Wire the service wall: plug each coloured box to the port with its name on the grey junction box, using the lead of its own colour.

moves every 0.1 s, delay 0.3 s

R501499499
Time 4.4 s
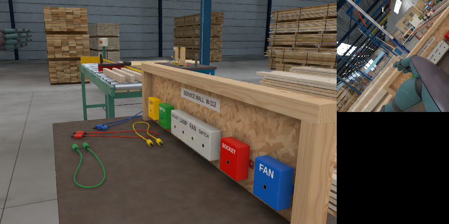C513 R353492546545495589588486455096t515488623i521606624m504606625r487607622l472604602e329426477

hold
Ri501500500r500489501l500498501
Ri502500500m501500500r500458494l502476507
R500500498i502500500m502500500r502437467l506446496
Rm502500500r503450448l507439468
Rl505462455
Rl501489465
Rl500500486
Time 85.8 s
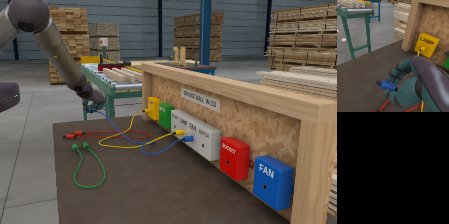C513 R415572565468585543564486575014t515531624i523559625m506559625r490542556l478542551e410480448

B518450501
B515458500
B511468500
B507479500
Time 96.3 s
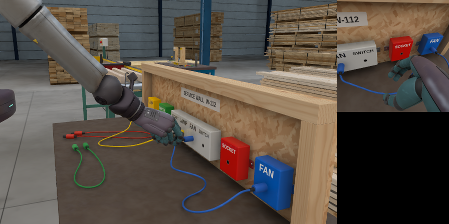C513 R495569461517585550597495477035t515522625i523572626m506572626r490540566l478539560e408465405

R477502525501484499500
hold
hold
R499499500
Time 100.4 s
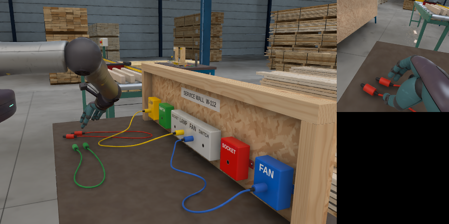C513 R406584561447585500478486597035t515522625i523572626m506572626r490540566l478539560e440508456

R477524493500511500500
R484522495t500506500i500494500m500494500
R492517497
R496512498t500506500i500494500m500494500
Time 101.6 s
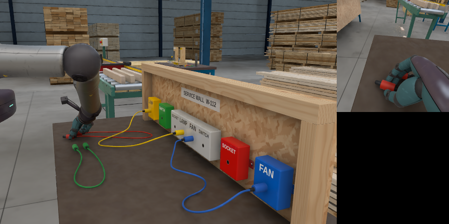C513 R394597558448585510496486599016t516530625i524560626m506561626r490540566l478539560e440512453

Rm499488495r500500497l501501497
Rr500500497
R500498499r500500497l500500498
R504487498500501500500r500501497l500500498
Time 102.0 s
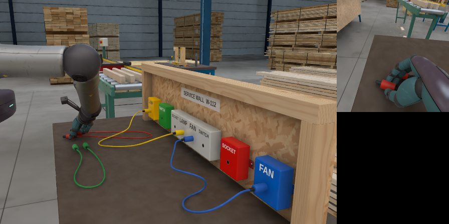C513 R394597558448585510496486599013t516532624i524560625m506561625r490540563l479539557e440512453

R508475496500503500500
R512466494499509500500t501517494i498490496m500491496r500501497l500501498
R514466492499516500500
R516470491499521501500r500501498
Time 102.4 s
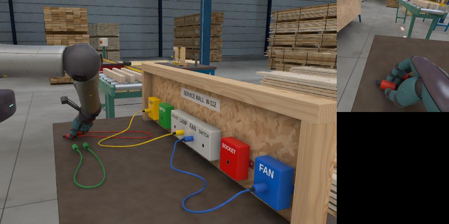C513 R395595558448585510497486599013t516533624i524560626m505561625r490541559l479540553e440509451

R517474490499523501500i498491497l500501499
R518478489499523501500
R519480489499524501500r499501499
R520482489499524501500
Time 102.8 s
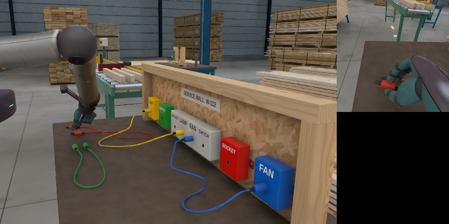C513 R400584556450585519515487598013t515532624i524560625m506561625r490542556l479541552e438495446

R521483488499524500500
R522485488499523500500
R522487488500523501500
R523488488500524501500
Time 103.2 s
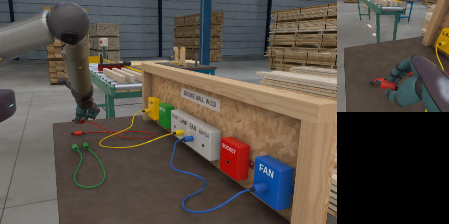C513 R407577553456584531542489590014t515532624i523560625m506561625r490543556l478542551e434482443

R524490487500524501500
R524491487499524501500
R524492488499523501500
R524493488499524501500
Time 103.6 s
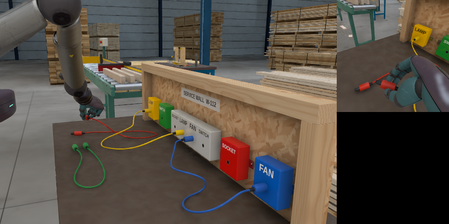C513 R416573550466584542566490575014t515532624i523560625m506561625r490543556l478542551e431473443

R525494489500524501500
R525495489500524501500
R525496489500523501500
R525497489500524501500
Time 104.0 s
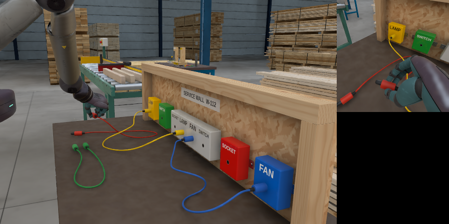C513 R425570546477584549584491553014t515532624i523560625m506561625r490543556l478542551e427466445

R525497489500524501500
R526498490500524501500e499497512
R525499490500524501500
R525500490500524501500
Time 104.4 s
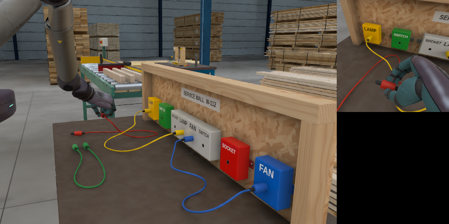C513 R433569543489584554595493531014t515532624i523560625m506561625r490543556l478542551e426464448

R525500491500524500500
R526501492500523500500
R526502492501523501500
R526502492501524501500
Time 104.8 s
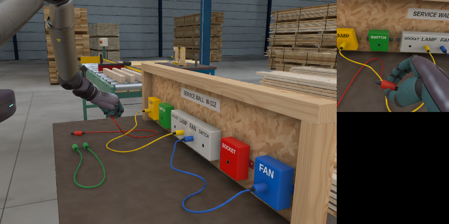C513 R443569540503583555600494503014t515532624i523560625m506561625r490543556l478542551e426463452

R525502492501524501500
R525503493501524500500
R526504494501524500500
R526504495501524500500e507516516
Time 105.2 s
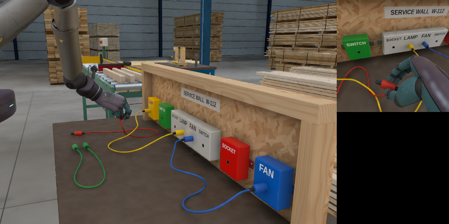C513 R453570538517583553597496475014t515532624i523560625m506561625r490543556l478542551e426464458

R526504496501524501500e507517515
R525505496501524501500e508519516
R526506497501524501500
R526506498501523500500
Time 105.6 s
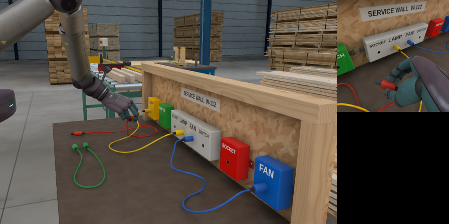C513 R463571535531583547586496449014t516532624i523560625m506561625r490543556l478542551e428468464

R526507498501523500500
R526507499501524500500
R527508500501524500500t501516495i499490497m500491496
R529510502501522500500
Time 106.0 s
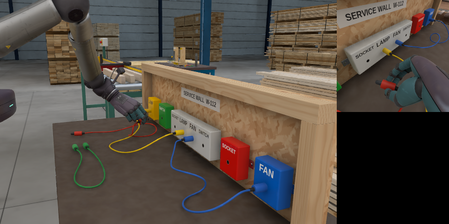C513 R472574534542583537568498427013t516532624i523560625m506561625r490543556l478542551e431474469

R531511504501519499500
R532512505500513499500
R529511506
R519507504t501519494
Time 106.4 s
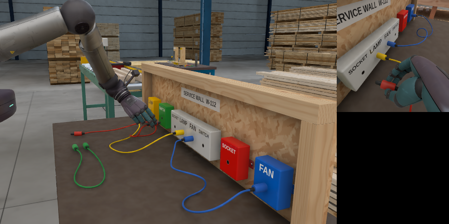C513 R484577534552582524542500409014t515532624i524560625m506561625r490543556l478542551e433485478

R509503501t501517494
R502500500501500500500
hold
hold
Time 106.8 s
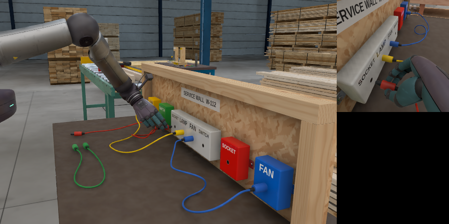C513 R493581536554582519534499406014t515532624i524559625m506561625r490543556l478542551e433490482

R500498499500500499500t501519494m500491496
R501497499t502521493i498489496m500490495
R504497500
R507498501
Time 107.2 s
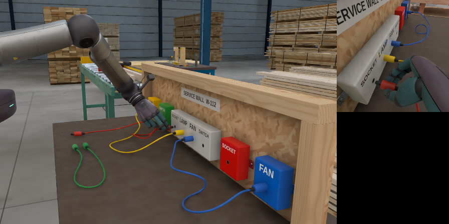C513 R494581536554582520534500406014t515532624i524559626m506561625r490543556l478542551e433491482

R508500502
R508500502
R508500503501501500500
R509499504501502499500t502523492i498488496
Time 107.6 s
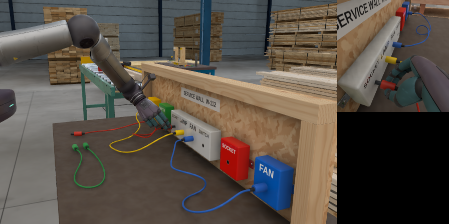C513 R495581537554582519534499406013t516532624i524559625m507561625r490543556l478542551e433491482

R510500505501503499500t503526490i498487495m499488494
R509500504500503500500t504528488i498485494m499486493
R510499505500503500500t505529488
R511499505i497485494
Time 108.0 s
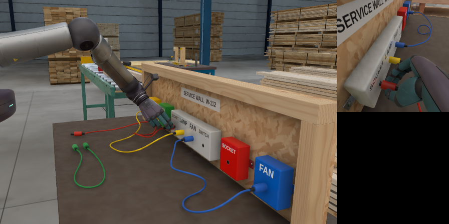C513 R498581538555582519533500406013t514532624i523559625m506561625r490543556l478542551e433493484

R511500505t506529488m499486494
R509501504
hold
hold
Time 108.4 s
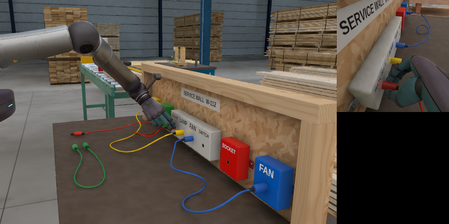C513 R500581539555582516529500404012t512533624i523559625m506562624r490543556l478542551e433495486

hold
R502501501500500499500
R497500498500500500500
R496500498
hold
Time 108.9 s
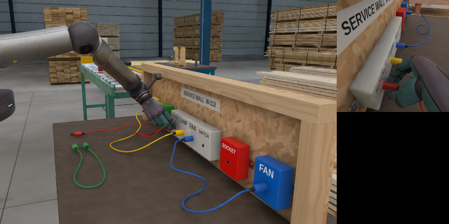C513 R500580539555582516529500404012t511533623i523559625m505562625r490543556l478542551e433496487

hold
hold
R499500499t503522492i499489496m500489496
R500500500t501508498i500496499m500496499
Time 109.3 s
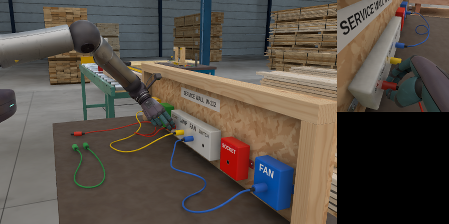C513 R499580538555582516529499404013t513533624i523559625m505562625r490543556l478542551e433495486

Rt500499500i500501500m500501500
Rt500497500i499503500m500503500
Rt500495500i500505500m500505500
R499498499t501489500i500512500m500511500r500500503l501498502
R492489498t502492500i500513499m500508499r500499503l501498505
R483479497500499500500i500507500m501503500r500498507l500499504
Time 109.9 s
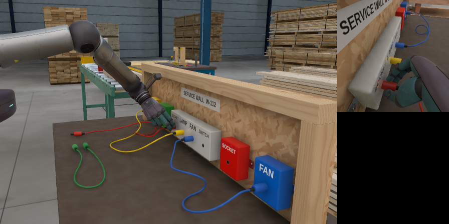C513 R499580539555582516529499404017t513531624i524561626m505564625r490543556l478542551e433495486

R476474498500494500500i500501500r500499504l500499503
R472477500499487500500i500498500r500500504l500500502
R473483501499481500500r500500502
R476488502499478500500i500499500r500500502l501500502e498475477
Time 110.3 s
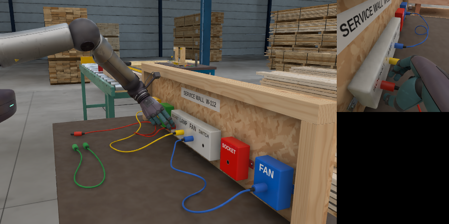C513 R497578538555582516529499404037t514522624i524574625m506573625r490541560l478540555e433492485

R478491502499477500500r500500502e498478477
R479493503499476500500r500500502l500500502e498481478
R479493504499476500500l500500502
R479495505499476500500r500499501
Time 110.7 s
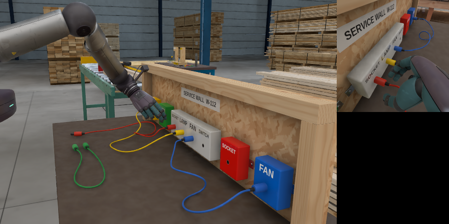C513 R488571539551582525547498412035t515522624i523572625m506572625r490541564l478539557e432482479

R479496505499476500500
R479497505499476499500
R479497505499476499500
R479498506500475499500
